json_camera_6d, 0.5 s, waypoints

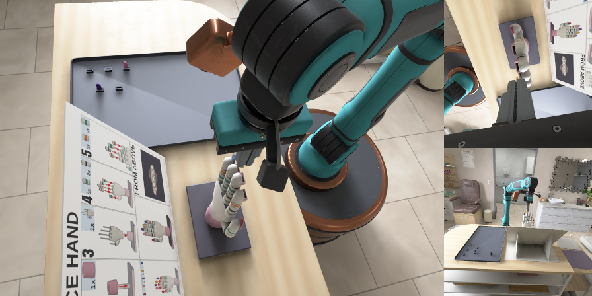R 34 14 445, -12 46 88, -97 15 -21, 1. Camera 692, 12 -46 -88
{"arm": {"position": [0.034, 0.014, 0.445], "rotation": [0.224, 0.875, -0.428, -0.967, 0.146, -0.208], "gripper": 0.001}}

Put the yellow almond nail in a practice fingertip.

{"arm": {"position": [0.029, 0.019, 0.453], "rotation": [0.224, 0.876, -0.428, -0.967, 0.146, -0.208], "gripper": 0.000}}
